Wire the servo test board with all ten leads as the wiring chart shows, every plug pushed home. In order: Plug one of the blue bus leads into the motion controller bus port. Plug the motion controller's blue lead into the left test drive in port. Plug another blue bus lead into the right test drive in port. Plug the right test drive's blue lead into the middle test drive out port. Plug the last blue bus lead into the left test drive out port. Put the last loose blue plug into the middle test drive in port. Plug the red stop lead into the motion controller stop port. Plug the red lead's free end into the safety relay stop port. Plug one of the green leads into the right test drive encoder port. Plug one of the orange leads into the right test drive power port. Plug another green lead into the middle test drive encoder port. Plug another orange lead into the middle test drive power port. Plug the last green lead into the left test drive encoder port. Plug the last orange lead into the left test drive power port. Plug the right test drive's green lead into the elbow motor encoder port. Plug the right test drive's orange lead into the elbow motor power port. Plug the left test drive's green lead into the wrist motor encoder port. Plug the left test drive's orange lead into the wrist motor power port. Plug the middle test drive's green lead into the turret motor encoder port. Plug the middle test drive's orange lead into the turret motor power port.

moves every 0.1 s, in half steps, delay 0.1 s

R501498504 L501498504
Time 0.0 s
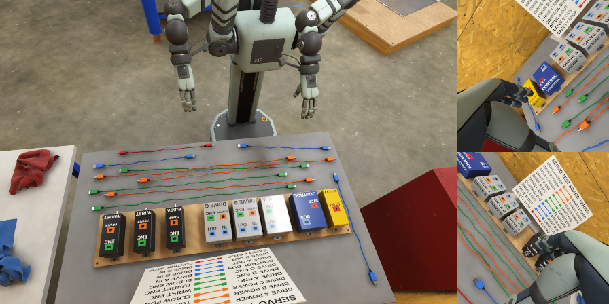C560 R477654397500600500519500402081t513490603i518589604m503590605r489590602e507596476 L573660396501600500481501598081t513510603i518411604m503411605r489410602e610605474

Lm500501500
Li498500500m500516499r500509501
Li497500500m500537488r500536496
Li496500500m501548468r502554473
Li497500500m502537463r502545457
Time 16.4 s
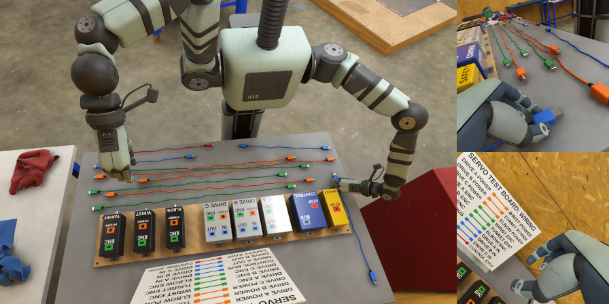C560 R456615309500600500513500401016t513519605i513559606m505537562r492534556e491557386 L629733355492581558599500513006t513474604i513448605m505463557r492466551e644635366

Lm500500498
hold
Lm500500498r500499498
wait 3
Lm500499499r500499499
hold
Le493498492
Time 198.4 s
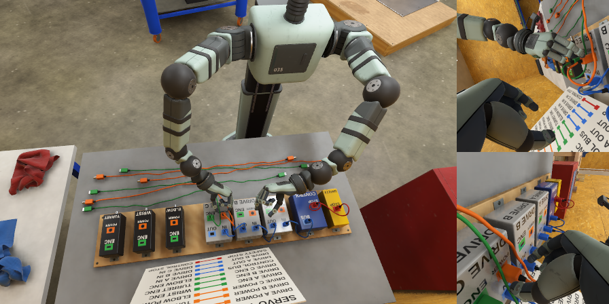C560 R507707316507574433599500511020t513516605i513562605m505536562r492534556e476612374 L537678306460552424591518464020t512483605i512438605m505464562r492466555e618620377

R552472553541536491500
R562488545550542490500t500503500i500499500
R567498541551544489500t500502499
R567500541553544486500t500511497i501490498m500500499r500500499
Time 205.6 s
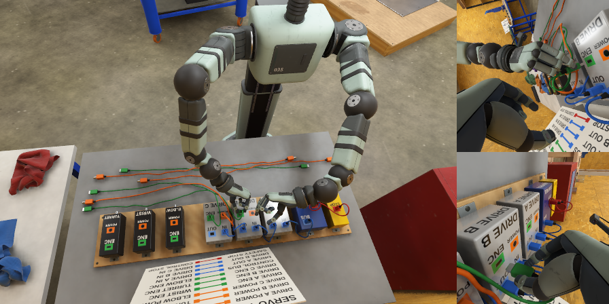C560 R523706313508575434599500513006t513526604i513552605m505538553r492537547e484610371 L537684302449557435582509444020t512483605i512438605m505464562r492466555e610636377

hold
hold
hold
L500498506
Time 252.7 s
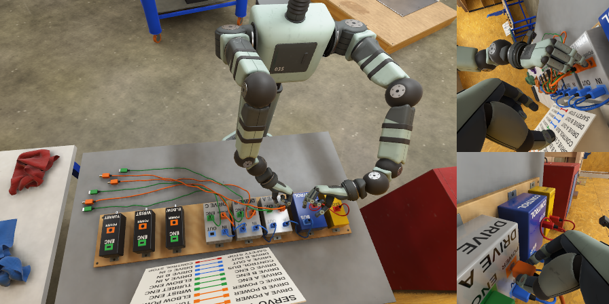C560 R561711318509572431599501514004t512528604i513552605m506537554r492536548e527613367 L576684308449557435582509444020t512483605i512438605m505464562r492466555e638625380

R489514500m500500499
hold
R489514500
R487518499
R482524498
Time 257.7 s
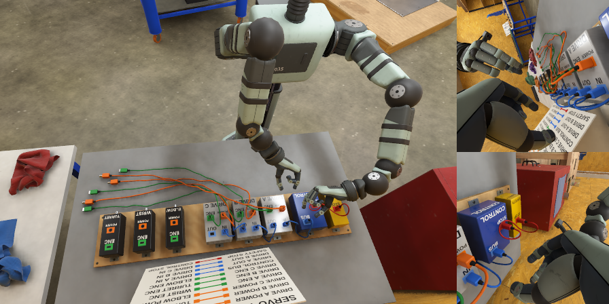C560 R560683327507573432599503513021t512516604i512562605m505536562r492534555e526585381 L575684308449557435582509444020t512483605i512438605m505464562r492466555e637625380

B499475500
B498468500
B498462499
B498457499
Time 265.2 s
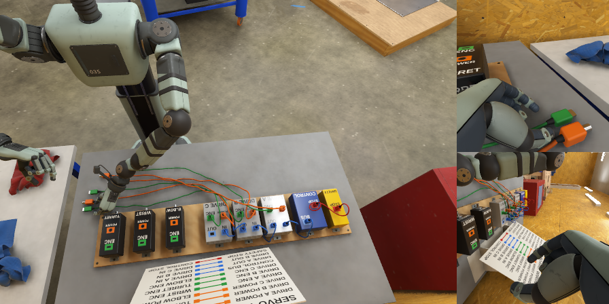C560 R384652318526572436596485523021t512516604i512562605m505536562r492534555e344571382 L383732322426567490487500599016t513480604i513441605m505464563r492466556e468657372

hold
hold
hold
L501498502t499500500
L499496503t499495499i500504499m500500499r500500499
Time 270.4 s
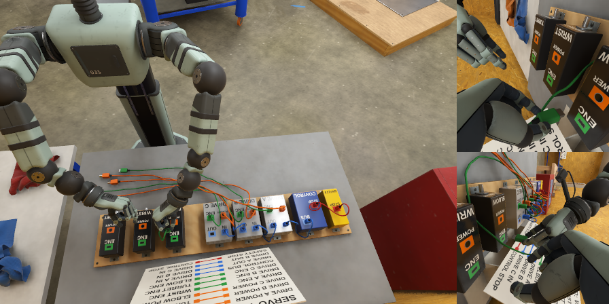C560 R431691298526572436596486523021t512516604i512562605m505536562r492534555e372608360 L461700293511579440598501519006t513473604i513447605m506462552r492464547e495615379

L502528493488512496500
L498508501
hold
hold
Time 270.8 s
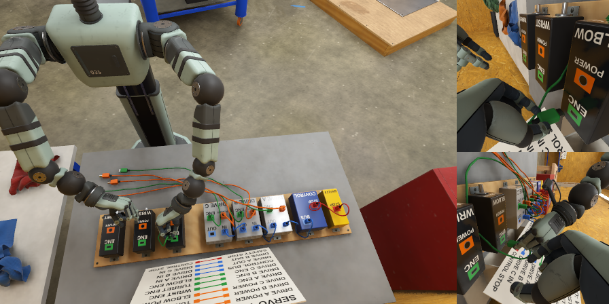C560 R432692298526572436596486523021t512516604i512562605m505536562r492534555e372608360 L462705291508574433599500512006t513473604i513447605m506462552r492464547e493623377

hold
hold
R496500501 L496498501
R494500502 L494498502
R494498502
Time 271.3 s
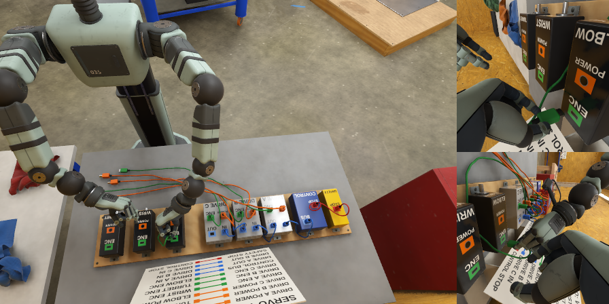C560 R431692298526572436596486523021t512516604i512562605m505536562r492534555e372609360 L461705291508574433599500512006t513473604i513447605m506462552r492464547e493623377

hold
Lt502491498i501508498
hold
L504500505
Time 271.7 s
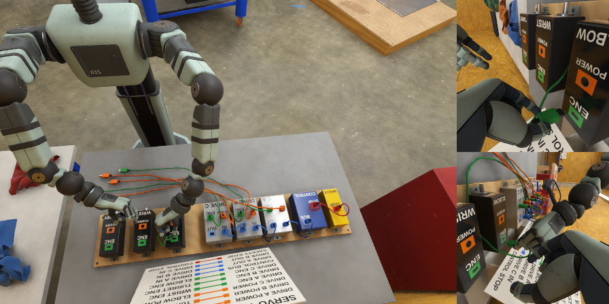C560 R431692298526572436596486523021t512516604i512562605m505536562r492534555e372608359 L461705291508574433599500512006t513473604i513447605m506462552r492464547e493623376

L516508507502500499500
L518510508
L508504505501500497500
hold
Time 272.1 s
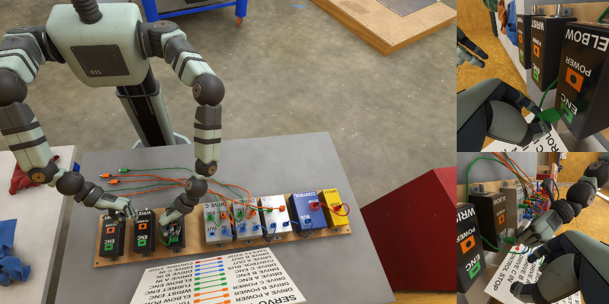C560 R431692298526572436596486523021t512516604i512562605m505536562r492534555e372608359 L464707292508575434599499512006t514472604i513446605m506462552r492464547e494624377

hold
L497498503
hold
Lt500491497i501511497
Lt500489496i501512496
L498498501499500496500t500488496i502513496
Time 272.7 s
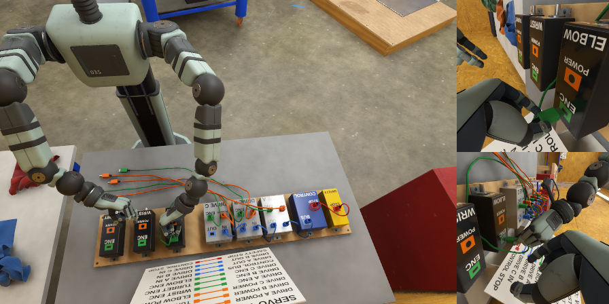C560 R431692298526572436596486523021t512516604i512562605m505536562r492534555e372608359 L464707292509575434599499512006t514472604i513446605m506462552r492464547e494624377

L498502501
L497506503
L497510503
L499508503
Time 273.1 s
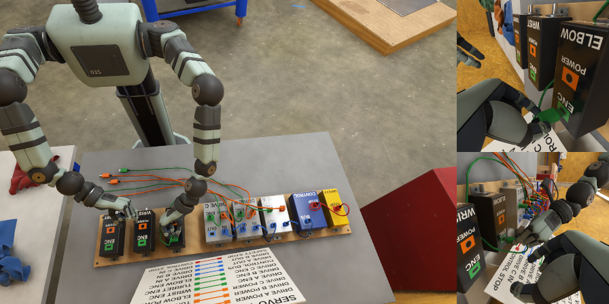C560 R431692298526572436596486523021t512516604i512562605m505536562r492534555e372608359 L464708292510574434599497512005t513472604i513447605m506462552r492464547e493624377

L499506503
hold
hold
L501508504t504479492i504522491m500501501r500500501
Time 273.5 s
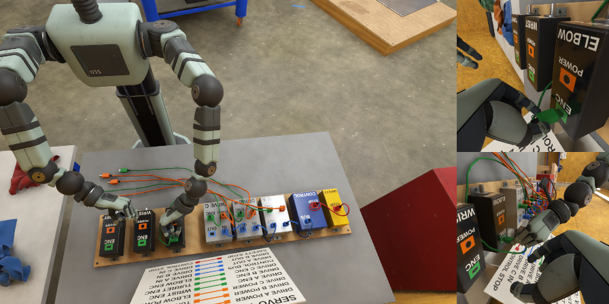C560 R431692298526572436596486523021t512516604i512562605m505536562r492534555e372609359 L464709291510574434599497512005t512472604i513447605m506462552r492464547e493625376

L504514505t506468484i507532483
L508518505t506465481i507535480
L509522507
L508520505i508535479r500500499
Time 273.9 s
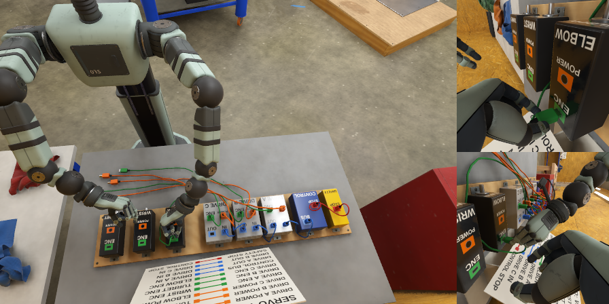C560 R431691298526572436596486523021t512516604i512562605m505536562r492534555e372609359 L464710291510574433599498512003t512471604i513447605m506463553r492464548e493626376

L508518503504500499500t507467481
hold
hold
hold
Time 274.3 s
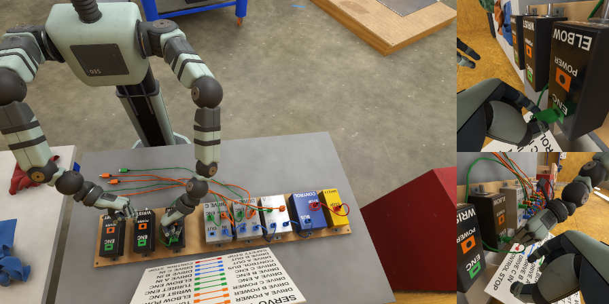C560 R431691298526572436596486523021t512516604i512562605m505536562r492534555e372609359 L464710291509574433599498511003t511470603i513446605m506463553r492464547e493627376

L507516508
L507518508
L512522508
L516528509
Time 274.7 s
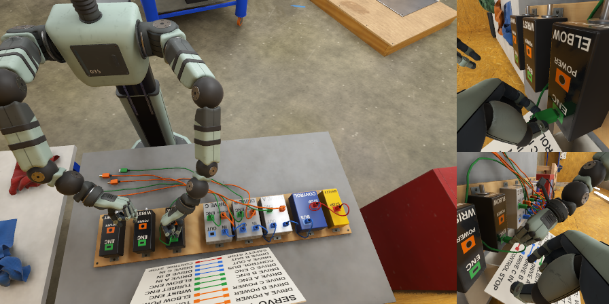C560 R431691298526572436596486523021t512516604i512562605m505536562r492534555e372609359 L464710292509574433599498511003t512470603i513446605m506463553r492464547e493627376

L519534510
L518536508
L518530508
L516528509
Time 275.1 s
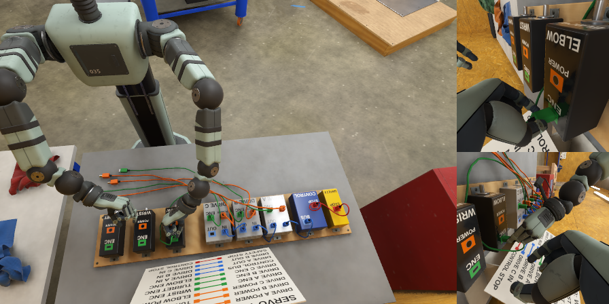C560 R430691298526572436596486523021t512516604i512562605m505536562r492534555e372609359 L465712292508573432599499511002t511468602i512444605m506463553r492464547e494629377

Lt507470483m500499499
hold
L514524508t506477489i506531487
L508516505t503492497i502512497m500501501
R502500499 L501508504t501501500i500501500m500501501
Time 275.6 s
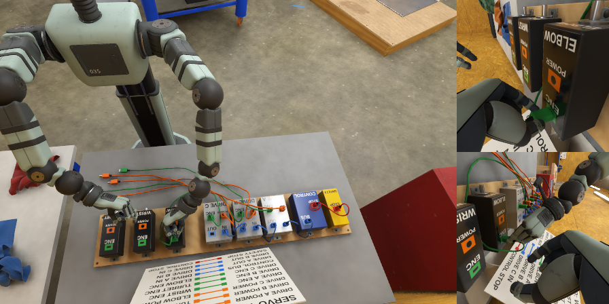C560 R431691298526572436596486523021t512516604i512562605m505536562r492534555e372609359 L466712292508573432599499511001t509466602i512442606m506462552r492464547e494629377

L496500501t501501500i500501500
L491492499t501501500i500501500
L491486499t501501500i501500500
L491486499t500502500i500498500
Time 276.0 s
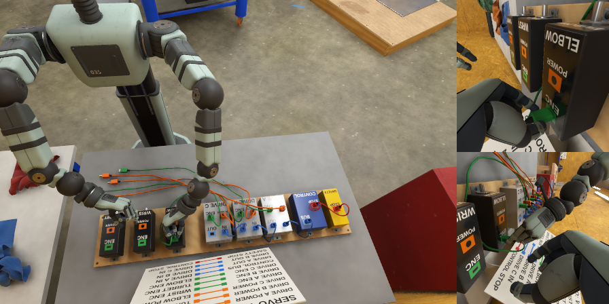C560 R431692298526572436596486523021t512516604i512562605m505536562r492534555e372609359 L465712292510575434599497512005t510469602i512441606m506463553r492464547e493627376

L492490501t500509500i500494499m500500503r500501502
Lt501514501m500500505r500502505
Lt502515501i500497500m500501506r500502506
Lt502508501i500501500m500501506r500501505
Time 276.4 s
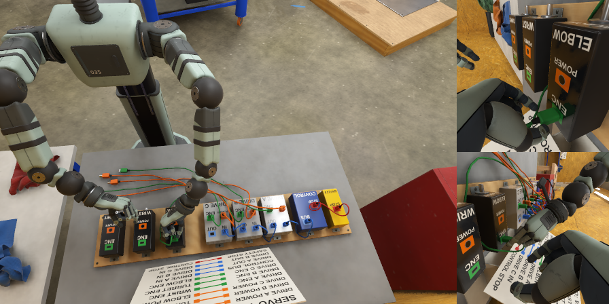C560 R431691298526572436596486523021t512516604i512562605m505536562r492534555e372608359 L464710292510575434599497511015t510477603i512436605m506463556r492465549e493626376

L499498503t501502501r500500504
hold
Lm500499501r500500502
hold
R497492499499496498500 L496488512
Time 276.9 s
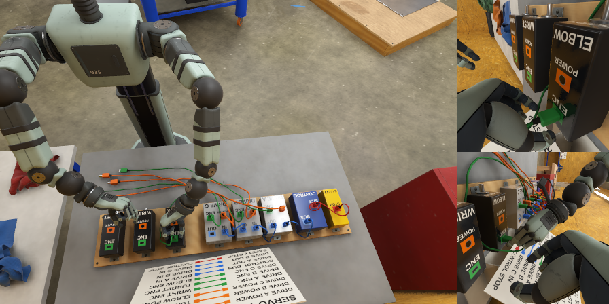C560 R431692298526572436596486523021t512516604i512562605m505536562r492534555e372609359 L464710291510575434599497511021t512484605i512437605m506464562r492466555e493626376

R496480495497490497500 L494470528
R495466487493482494500 L482456541505494502500
R495454482493476492500 L461452549514484509500e512442519
R492450479493472492500 L439464547525472516500e500454511
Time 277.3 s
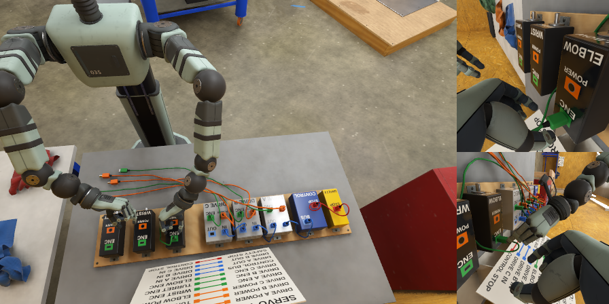C560 R431688296532570436594485530021t512516604i512562605m505536562r492534555e370609359 L463705296510576435599498513021t512484605i512437605m506463562r492466555e495618378

R494448479493470492500 L424480536536462521500e481470495
R494454479493472492500 L415492528541458523500t501496500i501504500
R494462483495478493500 L414498527543456524500t501494499i501505499
R495474491496486495500 L415500528542456525500t501482496i502517496m500500498r500500498
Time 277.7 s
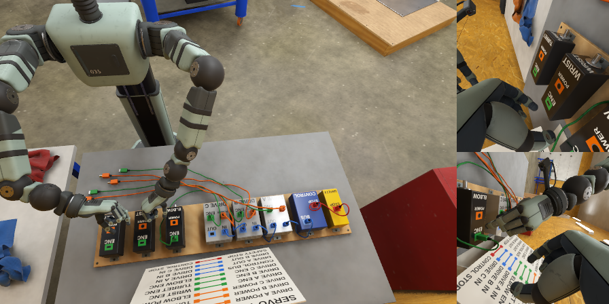C560 R431677292548565441585482550020t512516604i512562605m505536562r492534555e363615355 L448701305512590458592505538021t512484605i512438605m506463562r492466555e492610379

R497486499 L415500530540456525500t500499500i500501500m500500501r500500501
L414504533539454528500t501490498i501510498m500500499r500500499
L413510536536454533500t500508502i499493502m500500501r500500501
L410516534533456537500
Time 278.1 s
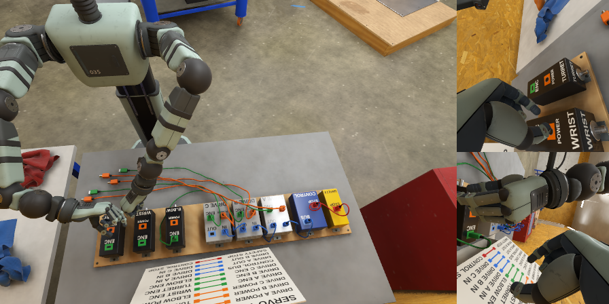C560 R431674290553563443581482556020t512516604i512562605m505536562r492534555e361619354 L430702312503599489574505567007t513475603i513446604m506463562r492466555e485609375

L410522534530456538500e487550483
L409528537524454540500
L410534539521454543500
L411536541517456545500i500499500
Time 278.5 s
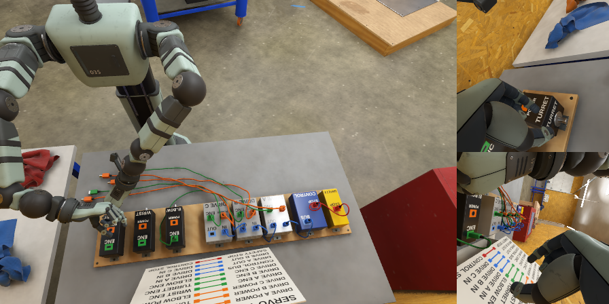C560 R431674290553563443581481555020t512516604i512562605m505536562r492534555e361620354 L410707320475597507545505589015t513480605i513442605m506463562r492466555e481619371

L409540541515454546500
L414544539515454544500
L427550534512458543500
L450554526505464536500
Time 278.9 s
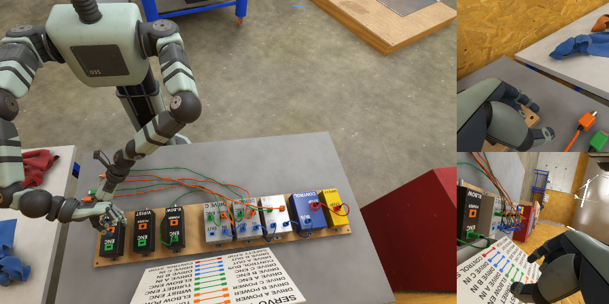C560 R431674290553563443581481555020t512516604i512562605m505536562r492534555e361619354 L390715329443582505512503599016t513481605i513441605m506463562r492466555e477636369

L476556516501472530500
L496544506498482518500
L501522504499492509500
L501502502
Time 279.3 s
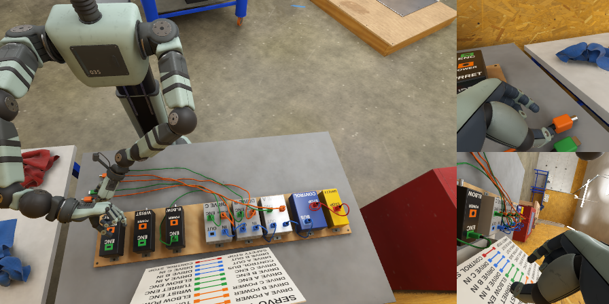C560 R431674290553563443581481555020t512516604i512562605m505536562r492534555e361620354 L382726332427568493491500600016t513481605i513441605m506463562r492466555e473654372

hold
hold
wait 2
R502498506
R501498508 L501498502
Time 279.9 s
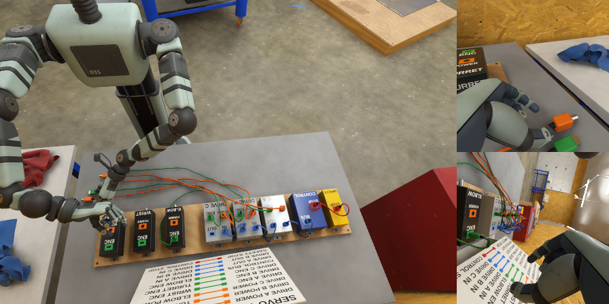C560 R431674290553563443581481555020t512516604i512562605m505536562r492534555e361620354 L382726332426567493490500599016t513481605i513441605m506463562r492466555e473654372

hold
hold
hold
L503514501499504498500
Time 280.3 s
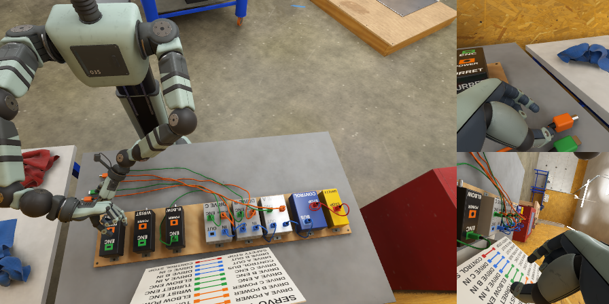C560 R431674291553563443581481555020t512516604i512562605m505536562r492534555e361619354 L383726332426567493490500599016t513481605i513441605m506463562r492466555e473654372

L503528501499506498500
L501530502500504500500
L494522500
L481512501
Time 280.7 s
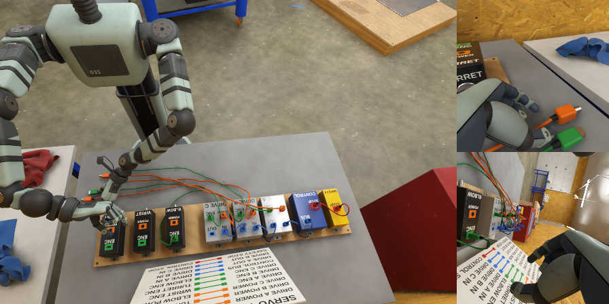C560 R431674291553563443581481555020t512516604i512562605m505536562r492534555e361619354 L383731331426567495493500600016t513481605i513441605m506463562r492466555e472657372

L468504500
L461500500e473514502
L463498499
L478498500
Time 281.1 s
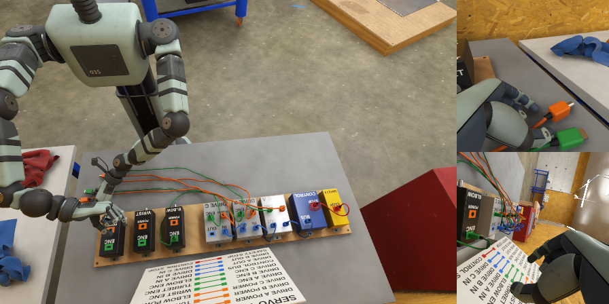C560 R431674291553563443581481555020t512516604i512562605m505536562r492534555e361619354 L376732331426567495493500600016t513481605i513441605m506463562r492466555e467659373

R501498504
hold
hold
hold
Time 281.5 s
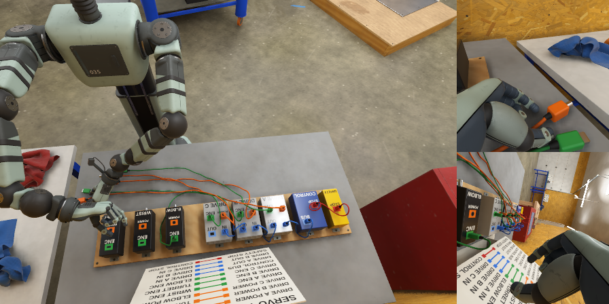C560 R431674290553563443581481555020t512516604i512562605m505536562r492534555e362619354 L374732331426567495492500600016t513481605i513441605m506463562r492466555e464660373

L489498500
L477498496
L470498494498502501500
L473498496
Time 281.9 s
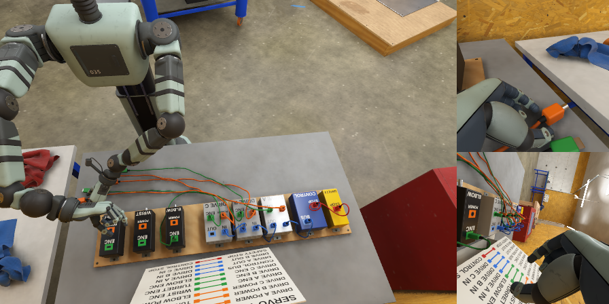C560 R431674291553563443581481555020t512516604i512562605m505536562r492534555e362619354 L371732330426567495493500600016t513481605i513441605m506463562r492466555e462660372

L483498500500500500500
hold
hold
L501498502t500497500i500501500
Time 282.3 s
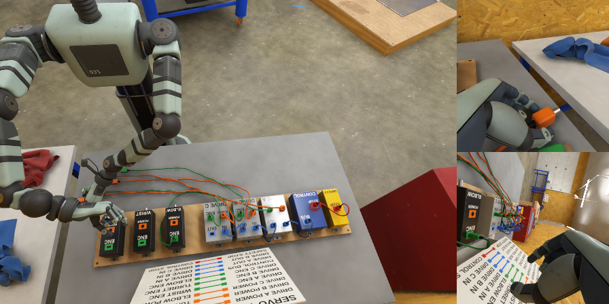C560 R431674290553563443581481555020t512516604i512562605m505536562r492534555e362619354 L368732329426567495493500600016t513481605i513441605m506463562r492466555e459661372

Lt500494500i500504500
hold
Lt500495500i500505500
Lt500495500i500505500
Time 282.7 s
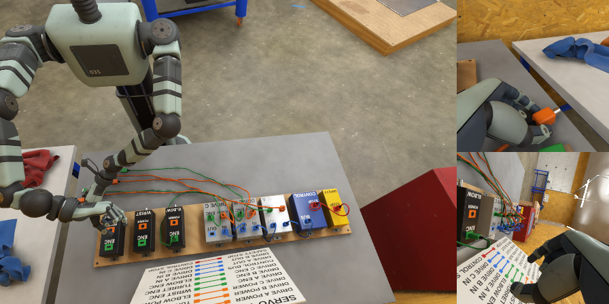C560 R431674290553563443581481555020t512516604i512562605m505536562r492534555e362619354 L368732329426567495493500600010t513476605i513444605m506463562r492466555e459661372

Lt499495500i500505500
Lt500498499i500502499
Lt500494498i501506498m500500499r500500499
Lt501490496i502510496m500500497r500500497
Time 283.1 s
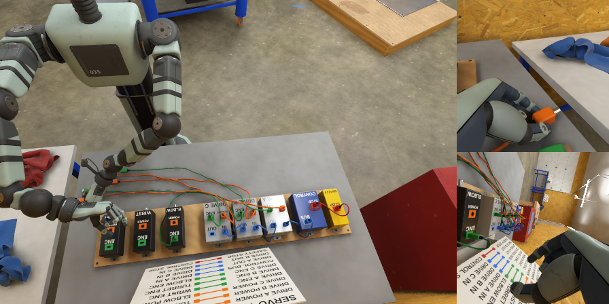C560 R431674291553563443581481555020t512516604i512562605m505536562r492534555e362619354 L368732329426567495493500600007t513474605i513446605m506463562r492466555e459661372

Lt501488496i502511497
Lm500500497
Lm500500497r500500498
Lr500500498
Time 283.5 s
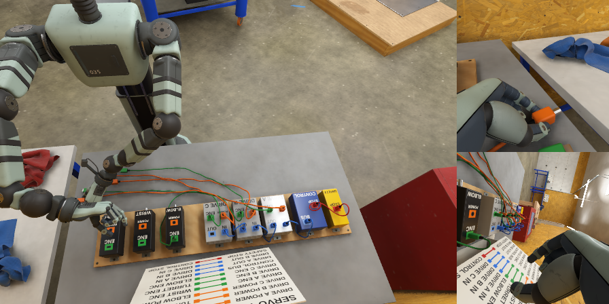C560 R431674290553563443581481555020t512516604i512562605m505536562r492534555e362619354 L368732329426567495493500600005t513473604i513447605m506463559r492466553e459661372

Lm500500497r500500498
hold
Lm500500498r500500498
Lm500500498
hold
Lm500499498r500499498
hold
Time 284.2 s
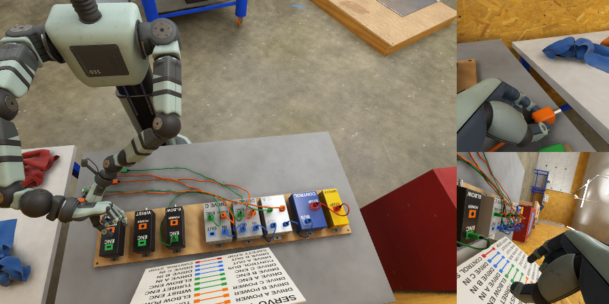C560 R431674290553563443581481555020t512516604i512562605m505536562r492534555e362619354 L368732329426567495493500600005t513472604i513446605m506462553r492466548e459661372

hold
L510470505500506496500t502490497r500499499
L526444505500512489500
L559440508497520482500
L590448512496526474500t501491498i501510497r500499500e578420491
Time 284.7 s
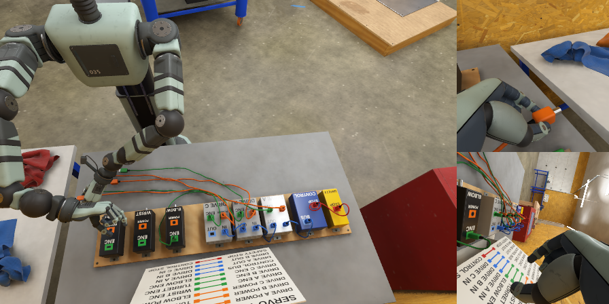C560 R431674290553562443581481555020t512516604i512562605m505536562r492534555e362619354 L372725330429571499499501600006t513473604i513447605m506462553r492464547e463655370

L613454515495530470500
L618458517492532469500
R500498504 L618462517492534469500
L618462517494534468500t501491497
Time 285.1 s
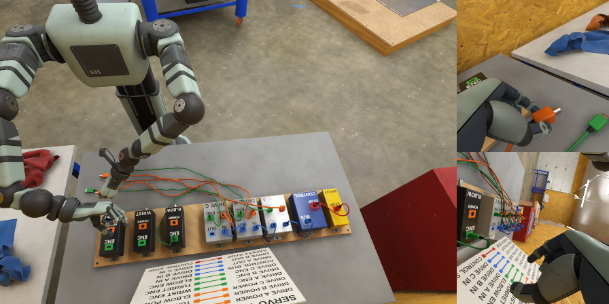C560 R431674290553563443581481555020t512516604i512562605m505536562r492534555e362619354 L396716333448585508521504598006t513473605i513447605m506462553r492464547e480637370

L618464517493534466500e565424535
L618464517492534467500
L617464515492534469500
L616464513492534467500
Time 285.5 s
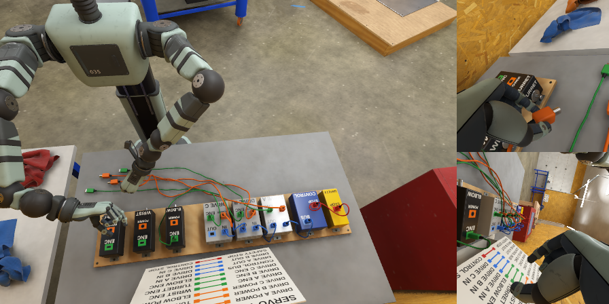C560 R431674290553563443581481555020t512516604i512562605m505536562r492534555e361619354 L422709336472595513545501589006t513473604i513447605m506462553r492464547e494620377

R500504504 L611466505486538463500
R497508503 L605468490479544461500
R497514503 L586474473473546463500
R497520503 L567478457467548465500e500480511
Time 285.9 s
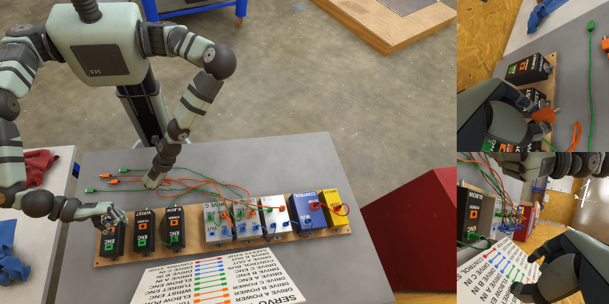C560 R431675290553563443581482555020t512516604i512562605m505536562r492534555e361620354 L447702335502600504569496572006t513473604i513447605m506462553r492464547e501607387

R497524503 L547484443463550465500e490492495
R499522503 L534488438462548468500
R497520503 L526492434461548470500
R498520505 L524494435459548471500
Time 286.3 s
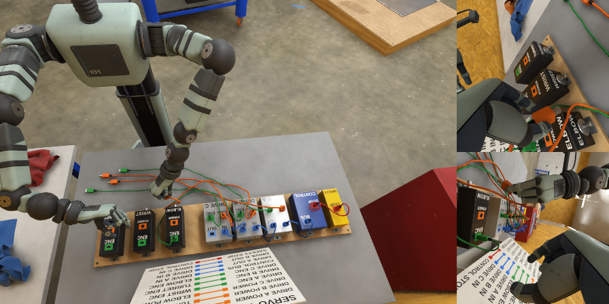C560 R431681290553563443581482555020t512516604i512562605m505536562r492534555e361624354 L457699321521594473589493545006t513473604i513447605m506462553r492464547e500604387

R498516505 L522500440460546473500
R500510504 L520512447463542476500
R500506504 L514528463472532483500
L505540481479522491500
